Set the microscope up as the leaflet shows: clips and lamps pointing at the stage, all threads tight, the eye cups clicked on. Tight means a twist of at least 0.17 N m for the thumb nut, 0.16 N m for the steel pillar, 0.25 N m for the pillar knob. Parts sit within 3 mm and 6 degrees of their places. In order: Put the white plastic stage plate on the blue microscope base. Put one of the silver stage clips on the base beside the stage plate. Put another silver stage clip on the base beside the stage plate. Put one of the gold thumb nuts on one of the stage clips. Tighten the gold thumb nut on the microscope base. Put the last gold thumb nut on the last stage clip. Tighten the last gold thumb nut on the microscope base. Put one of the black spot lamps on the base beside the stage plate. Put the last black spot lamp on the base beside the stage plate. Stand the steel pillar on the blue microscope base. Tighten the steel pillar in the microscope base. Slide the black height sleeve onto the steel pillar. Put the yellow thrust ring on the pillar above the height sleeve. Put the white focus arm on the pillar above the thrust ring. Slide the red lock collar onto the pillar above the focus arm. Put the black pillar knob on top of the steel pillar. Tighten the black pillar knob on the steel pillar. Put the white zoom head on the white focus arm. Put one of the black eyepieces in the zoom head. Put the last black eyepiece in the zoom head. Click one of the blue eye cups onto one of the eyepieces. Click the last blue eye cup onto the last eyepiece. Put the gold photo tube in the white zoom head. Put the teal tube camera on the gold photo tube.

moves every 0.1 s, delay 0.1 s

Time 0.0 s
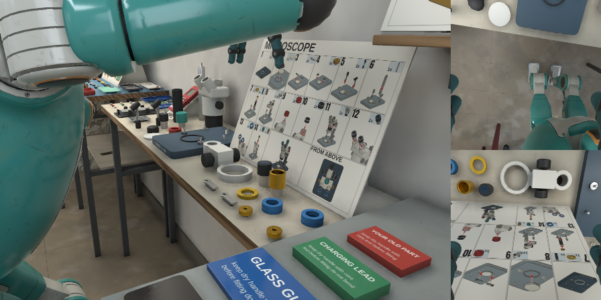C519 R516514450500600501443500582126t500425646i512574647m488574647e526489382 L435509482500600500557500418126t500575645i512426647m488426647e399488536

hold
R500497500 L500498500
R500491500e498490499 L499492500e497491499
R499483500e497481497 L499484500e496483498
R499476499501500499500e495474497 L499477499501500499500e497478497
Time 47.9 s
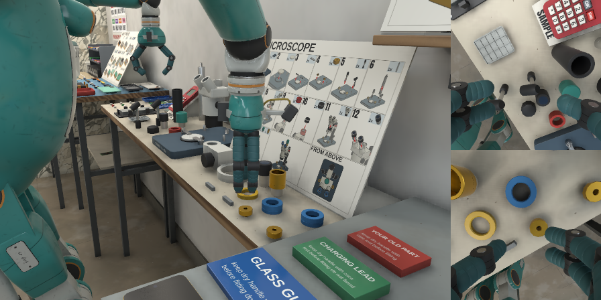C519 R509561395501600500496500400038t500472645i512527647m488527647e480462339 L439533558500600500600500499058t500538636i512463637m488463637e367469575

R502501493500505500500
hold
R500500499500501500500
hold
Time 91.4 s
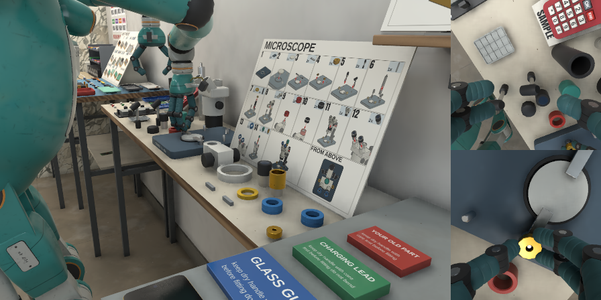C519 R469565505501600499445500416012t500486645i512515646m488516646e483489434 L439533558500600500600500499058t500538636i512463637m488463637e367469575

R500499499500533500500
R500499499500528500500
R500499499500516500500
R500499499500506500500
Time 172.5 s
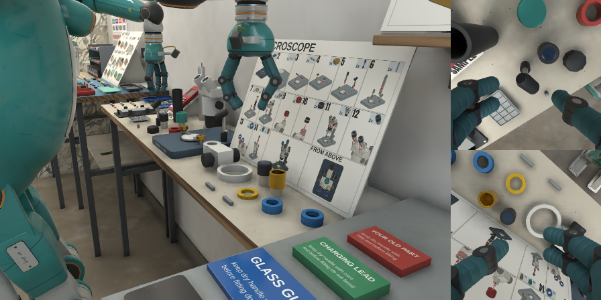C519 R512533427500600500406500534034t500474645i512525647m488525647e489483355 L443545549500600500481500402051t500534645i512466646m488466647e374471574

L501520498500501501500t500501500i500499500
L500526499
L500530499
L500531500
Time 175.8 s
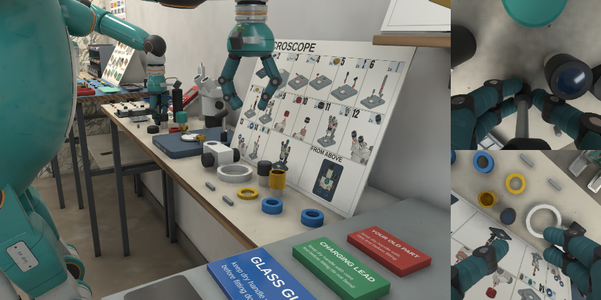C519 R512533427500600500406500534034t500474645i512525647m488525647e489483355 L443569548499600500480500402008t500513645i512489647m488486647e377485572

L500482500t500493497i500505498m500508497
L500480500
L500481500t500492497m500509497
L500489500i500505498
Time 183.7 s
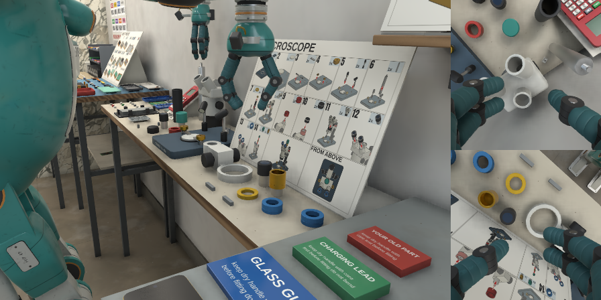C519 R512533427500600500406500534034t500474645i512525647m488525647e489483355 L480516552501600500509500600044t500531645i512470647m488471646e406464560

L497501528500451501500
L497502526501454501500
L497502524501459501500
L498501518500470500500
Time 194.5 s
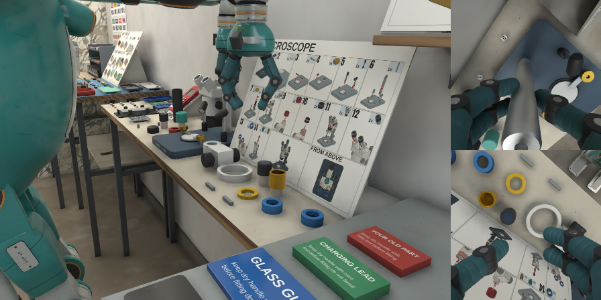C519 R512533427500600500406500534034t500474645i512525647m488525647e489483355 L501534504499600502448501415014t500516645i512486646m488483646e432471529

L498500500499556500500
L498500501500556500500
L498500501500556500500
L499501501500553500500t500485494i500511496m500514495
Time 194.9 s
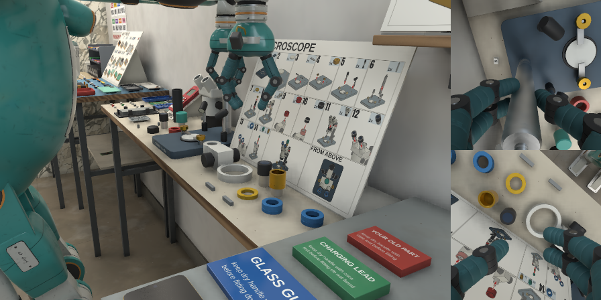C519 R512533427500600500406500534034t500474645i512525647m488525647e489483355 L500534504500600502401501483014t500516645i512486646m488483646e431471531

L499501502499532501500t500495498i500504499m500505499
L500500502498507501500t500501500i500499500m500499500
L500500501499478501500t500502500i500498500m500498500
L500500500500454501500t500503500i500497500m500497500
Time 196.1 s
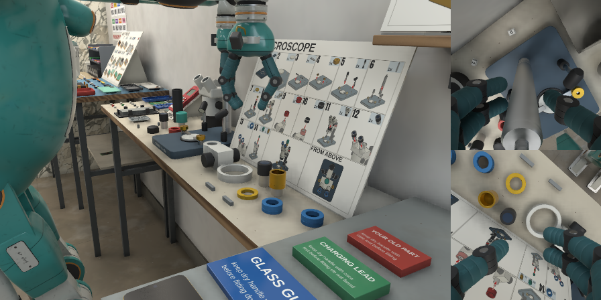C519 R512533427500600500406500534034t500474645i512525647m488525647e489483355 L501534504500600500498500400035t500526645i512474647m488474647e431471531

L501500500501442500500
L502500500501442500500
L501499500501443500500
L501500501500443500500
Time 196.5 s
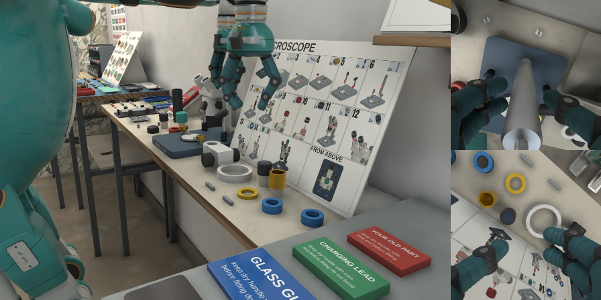C519 R512533427500600500406500534034t500474645i512525647m488525647e489483355 L501534504500600500576500435035t500526645i512474647m488474647e431472530

L500500502500443500500
L500500502500442500500
L500500501501443500500
L500500501501443500500
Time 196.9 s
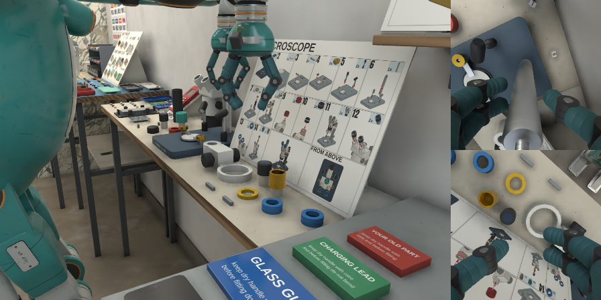C519 R512533427500600500406500534034t500474645i512525647m488525647e489483355 L501534505500600500599500516035t500526645i512474647m488474647e431472530

L499500501500443500500
L499500501500443500500
L499500501500442500500
L499500500500443500500
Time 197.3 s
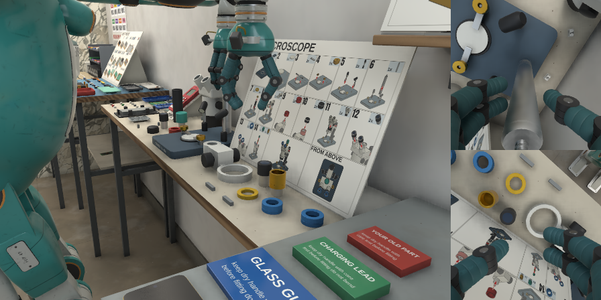C519 R512533427500600500406500534034t500474645i512525647m488525647e489483355 L501534506500600500551500586035t500526645i512474647m488474647e431472531

L499500500500443500500
L499500500500447500500
L499500500500467500500
L500500500500488500500t500496500i500504500m500505500
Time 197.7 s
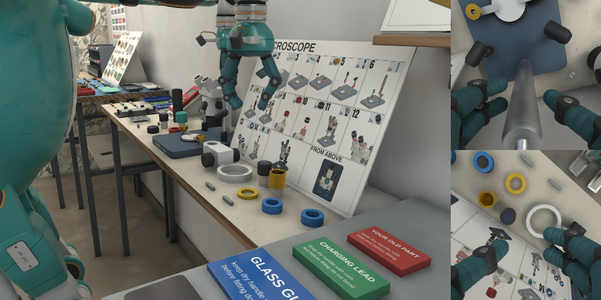C519 R512533427500600500406500534034t500474645i512525647m488525647e489483355 L500534505500600500474500597035t500526645i512474647m488474647e430472531

Lt500495500i500505500m500506500
L500500500
Lt500495500i500505500m500506500
Lt500495500i500505500m500506500
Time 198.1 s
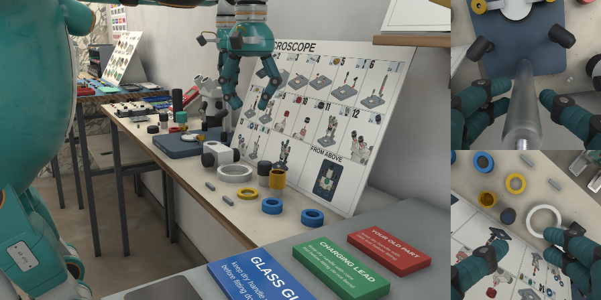C519 R512533427500600500406500534034t500474645i512525647m488525647e489483355 L500534505500600500470500595026t500522645i512478646m488480647e430472531

Li500505500m500506500
Lt500495500i500505500m500501499
Lt500501500i500505500m500500499
L500500500500504501500t500497499i500502499m500505498
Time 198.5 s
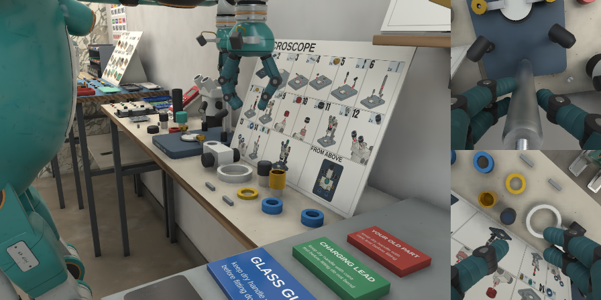C519 R512533427500600500406500534034t500474645i512525647m488525647e489483355 L500534505500600500470500595018t500518646i512483647m488482647e430472531

L500500500500524501500t500489496i500508497m500512497
L501500501500546500500t500484493i500511495m500515495
L501500500500555499500
L501500500500556500500t500484493i500511496m500514495
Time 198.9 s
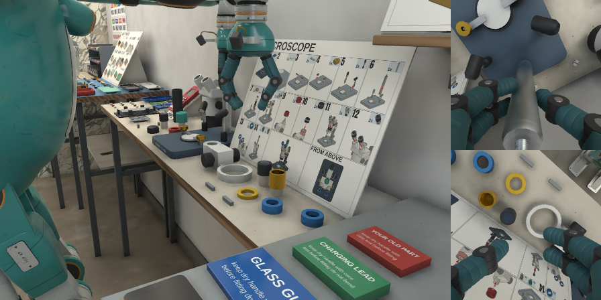C519 R512533427500600500406500534034t500474645i512525647m488525647e489483355 L501534506500600500517500599016t500517645i512484646m488484647e431472531

L501500500500557500500t500483492i500513495m500516494
L501500499500557500500t500481491i500514494m500518493
L501500499500558500500t500480491i500515494
L501500499499558500500
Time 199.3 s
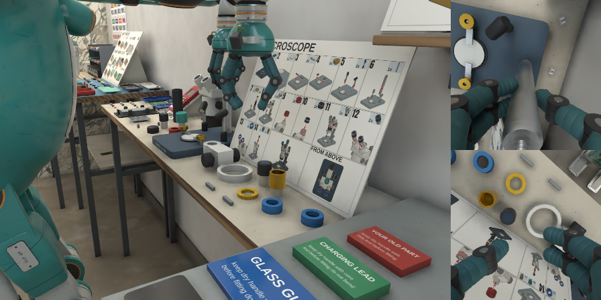C519 R512533427500600500406500534034t500474645i512525647m488525647e489483355 L501534505500600500586500551015t500516645i512485646m488484647e431472530

L500500498499557500500
L500500498500558500500
L500500498500558500500
L499500498499557500500
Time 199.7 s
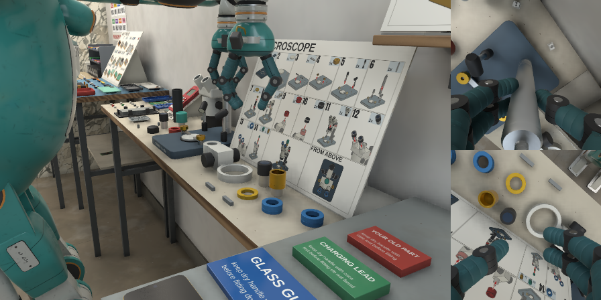C519 R512533427500600500406500534034t500474645i512525647m488525647e489483355 L501534505499600500594501466015t500516645i512485646m488484647e431471530

L499500498499557500500
L498500499500557500500
L498500499500557500500
L498500499499557500500
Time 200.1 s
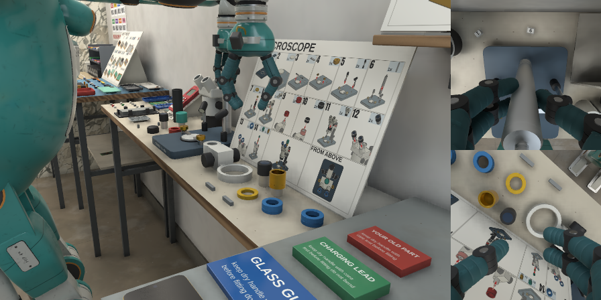C519 R512533427500600500406500534034t500474645i512525647m488525647e489483355 L501534505500600500535501406015t500516645i512485646m488484647e431471530

L498500499499557500500
L498500500499557500500
L498500500500558500500
L498500501500557500500
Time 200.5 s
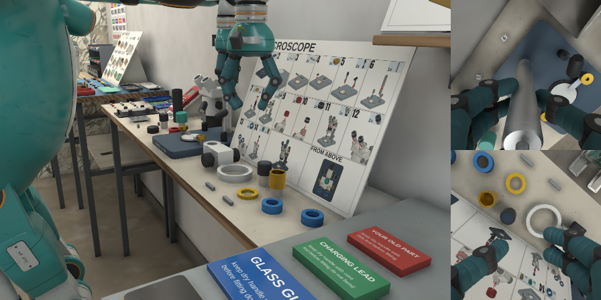C519 R512533427500600500406500534034t500474645i512525647m488525647e489483355 L501534504500600500450500413015t500516645i512485646m488484647e431471530

L498500501499557500500
L498500501499557500500
L499500502500557500500
L499500502500554501500
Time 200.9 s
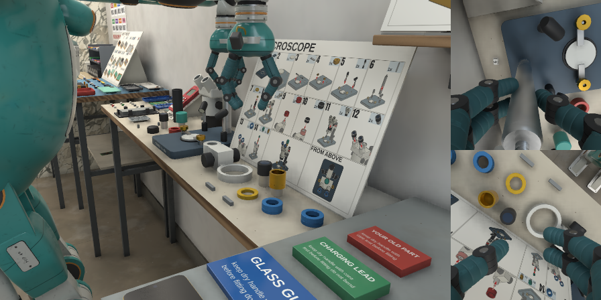C519 R512533427500600500406500534034t500474645i512525647m488525647e489483355 L500534505500600500402500483015t500516645i512485646m488484647e430471531

L499499501500533501500
hold
hold
hold
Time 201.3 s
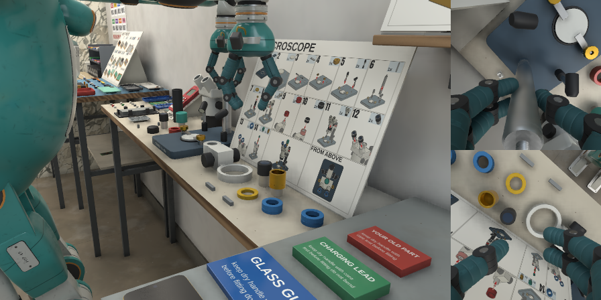C519 R512533427500600500406500534034t500474645i512525647m488525647e489483355 L500534505500600500403500523015t500516645i512485646m488484647e431471531

Lt500490496i500507498m500509497
Lt500501500i500501500m500501500
Lt500502500i500499500m500499500
Lt500503500i500498500m500498500
L500500501500500500500t500503500i500497500m500497500
Lt500507500i500492499m500492499
Li500491499m500492499
Lt500505500i500493500m500495499
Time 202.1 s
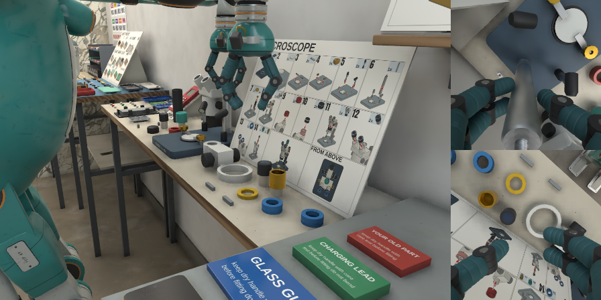C519 R512533427500600500406500534034t500474645i512525647m488525647e489483355 L500534505500600500403500523024t500521645i512480646m488479647e430471531

Li500497501m500498500
hold
L500500499500487500500t500501500i500501500
L500500499500464500500i500501500
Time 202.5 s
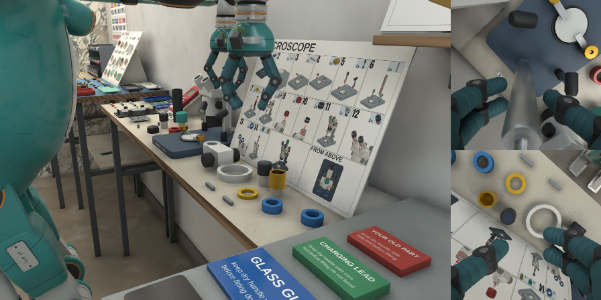C519 R512533427500600500406500534034t500474645i512525647m488525647e489483355 L500534505500600500403500523035t500526645i512474647m488474646e430471531

L500500499500448500500
L500500499500443500500
L500500499501443500500
L501500499501443500500e501504499
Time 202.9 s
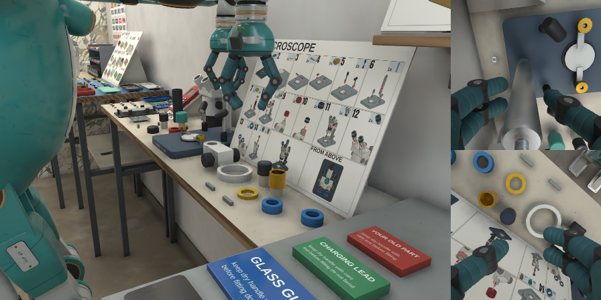C519 R512533427500600500406500534034t500474645i512525647m488525647e489483355 L500534505500600500411500455035t500527645i512474647m488474646e431471531

L501500499500442500500
L501501499500443500500
L501499500501443500500
L501500500501443500500
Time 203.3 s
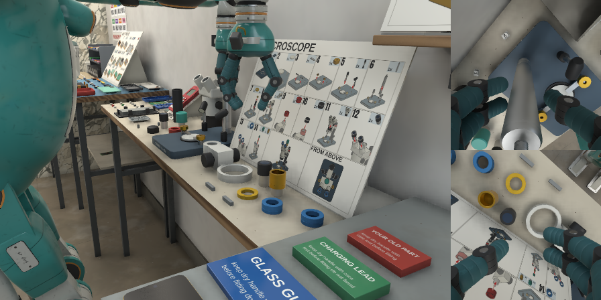C519 R512533427500600500406500534034t500474645i512525647m488525647e489483355 L500534504499600500477500403035t500527645i512475647m488474646e431472531

L501500500500443500500
L502500500500443500500
L501500501501443500500
L501500501501443500500
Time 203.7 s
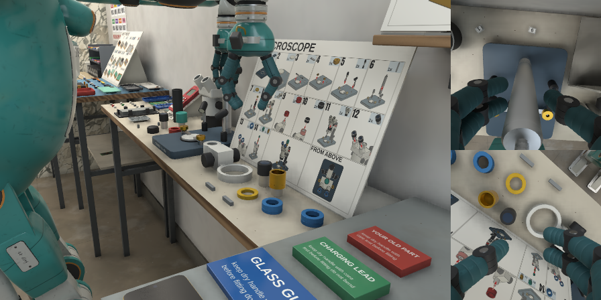C519 R512533427500600500406500534034t500474645i512525647m488525647e489483355 L501534504499600500560500420035t500527645i512475647m488474646e431472530

L500500501500443500500
L500500501500443500500
L500500502501443500500
L500500501501443500500
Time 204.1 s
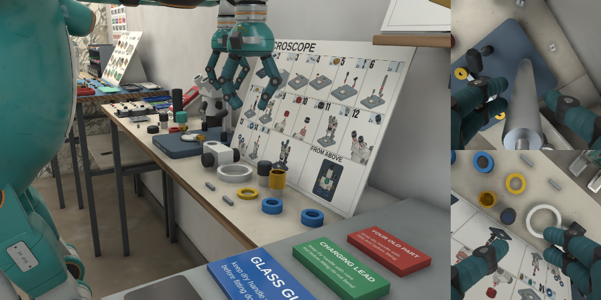C519 R512533427500600500406500534034t500474645i512525647m488525647e489483355 L501534505500600500600500494035t500527645i512475647m488474646e431472530

L500500501500442500500
L499500501500443500500
L499500501500443500500
L499500501500443500500
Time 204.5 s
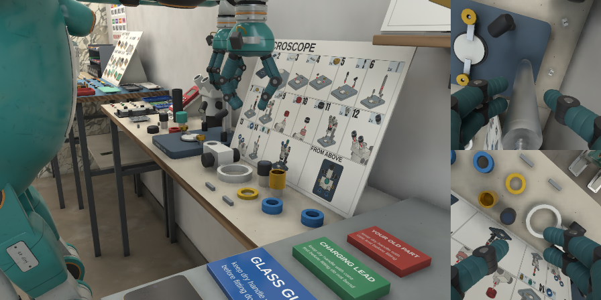C519 R512533427500600500406500534034t500474645i512525647m488525647e489483355 L501534505500600500568500573035t500527645i512475647m488474646e431472531

L499500500500443500500
L499500500501443500500
L499500500501455501500
L499500500500479500500
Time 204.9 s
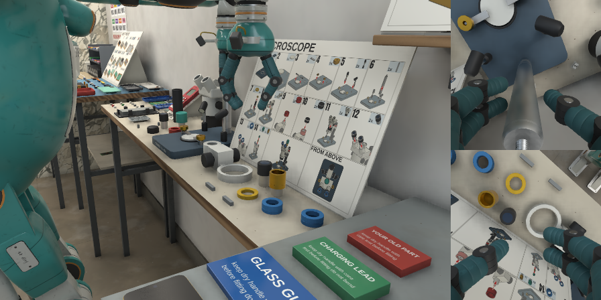C519 R512533427500600500406500534034t500474645i512525647m488525647e489483355 L501534506500600500488500599035t500527645i512475647m488474646e431472531

Lt500495500i500505500m500505500
hold
Li500505500
Lt500496500i500505500m500505500
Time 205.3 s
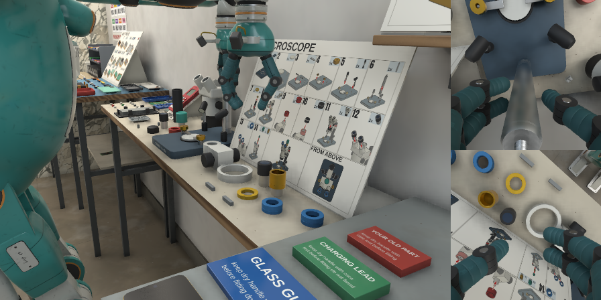C519 R512533427500600500406500534034t500474645i512525647m488525647e489483355 L500534506500600500470500595029t500523645i512478647m488477646e430472532

Lt500496500i500505500m500505500
Lt500496500i500505500
Lt500496500i500505500m500505500
Lt500496500i500501500m500499500
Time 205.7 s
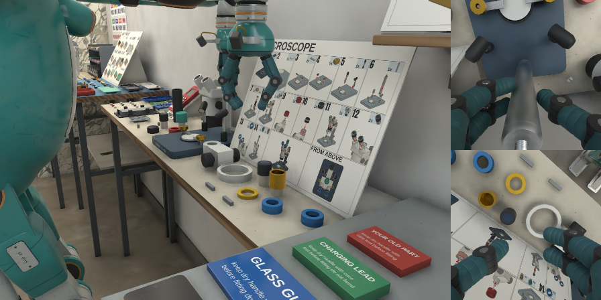C519 R512533427500600500406500534034t500474645i512525647m488525647e489483355 L500534505500600500470500595020t500519645i512482647m488481647e430472532

Lt500497499i500503499m500503499
Lt500489495i500509496m500509496
Lt500482492i500516494m500516494
Lt500481491i500517493m500517494
L500499500500513500500t500481491m500517494
L501499500500536500500
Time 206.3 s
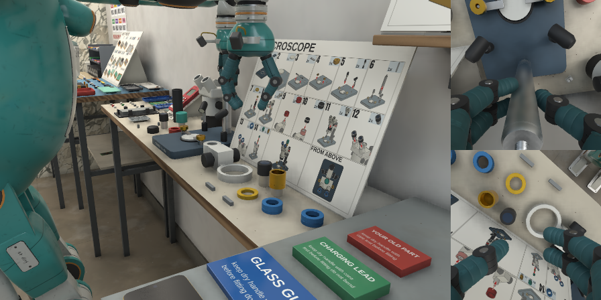C519 R512533427500600500406500534034t500474645i512525647m488525647e489483355 L500535506500600500473500596015t500516645i512485646m488483646e430472532

L501499500499551500500
L501499500499557500500
L501499500500557500500
L501499499500557500500
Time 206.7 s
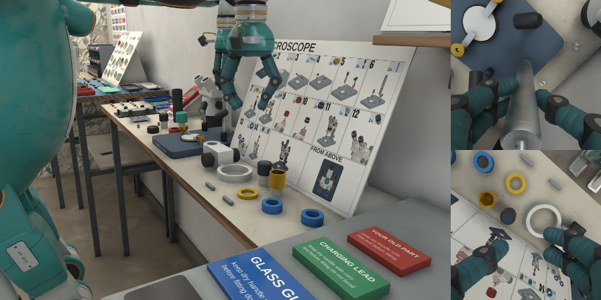C519 R512533427500600500406500534034t500474645i512525647m488525647e489483355 L501535506500600499547500588015t500516645i512485646m488484646e431472531

L501499499500558500500
L501499499500558500500
L500499498500558500500
L500499498500557500500
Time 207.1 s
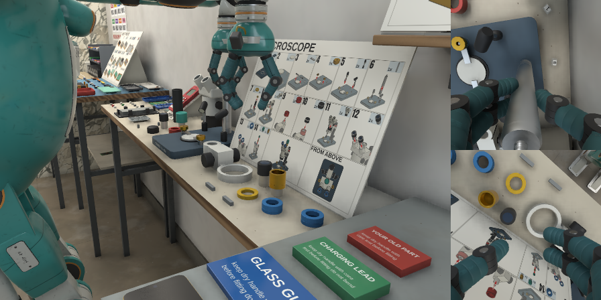C519 R512533427500600500406500534034t500474645i512525647m488525647e489483355 L501535505499600500598500520015t500516645i512485646m488484646e431472530

L500499498499557500500
L499499498499557500500
L499499498499557500500
L499499499500558500500
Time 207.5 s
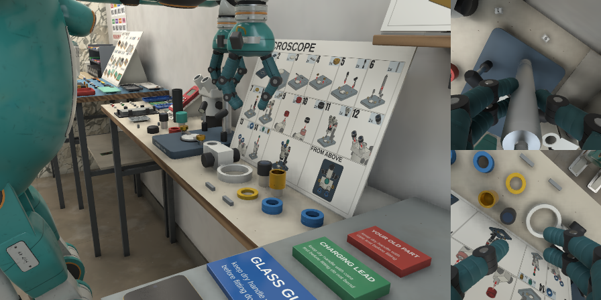C519 R512533427500600500406500534034t500474645i512525647m488525647e489483355 L501535505500600500578500438015t500516645i512485646m488484646e431472530

L498499499500557500500
L498499499499557500500
L498499500499557500500
L498499500499557500500
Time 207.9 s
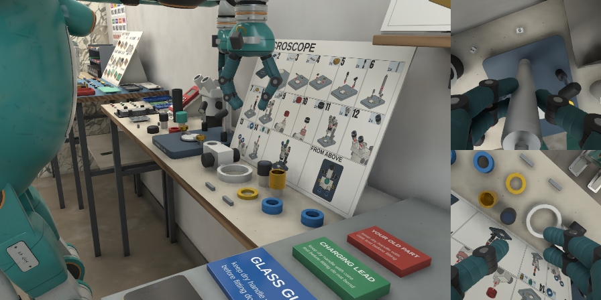C519 R512533427500600500406500534034t500474645i512525647m488525647e489483355 L501535504499600500503500400015t500516645i512485646m488484646e431471530

L498499500500557500500
L498499501500558500500
L498499501499558500500
L498499501499557500500
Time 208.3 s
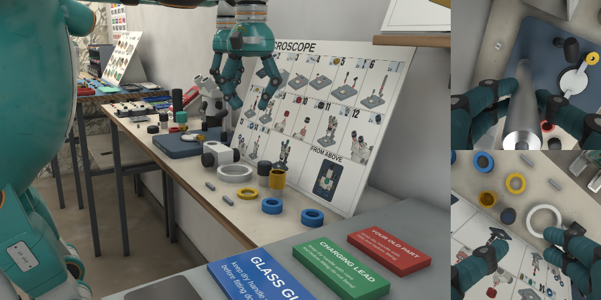C519 R512533427500600500406500534034t500474645i512525647m488525647e489483355 L500535505500600500425500434015t500516645i512485646m488484646e431471531

L499499501500557500500
L499499502500557500500
L499499501500544500500
L499499501500521500500
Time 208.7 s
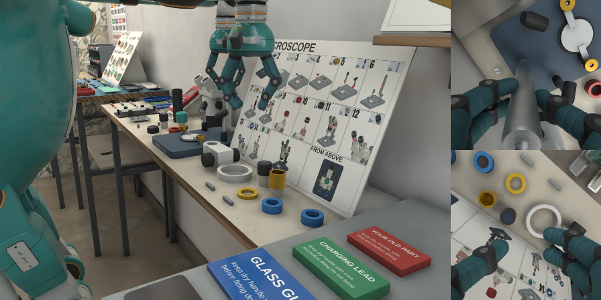C519 R512533427500600500406500534034t500474645i512525647m488525647e489483355 L500535505500600500401500512015t500516645i512485646m488484646e430471532

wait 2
Lt500486494i500512496m500512496
Lt500495498i500504499m500504499
Lt500501500i500499500m500499500
Lt500502500i500498500m500498500
Lt500503500i500497500m500497500
L500500500t500504500i500497500m500497500
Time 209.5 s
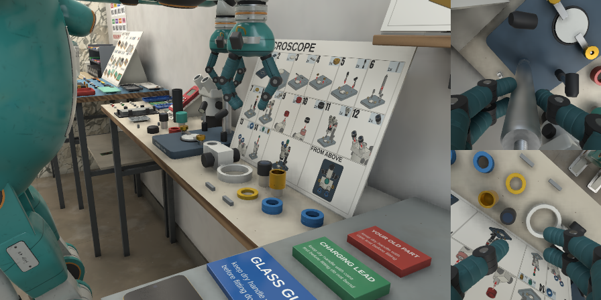C519 R512533427500600500406500534034t500474645i512525647m488525647e489483355 L500535505500600500403500523020t500518645i512482647m488481647e430471532

Lt500507500i500492499m500493499
Lt500507500i500492499
Li500494500m500496500
Li500498500
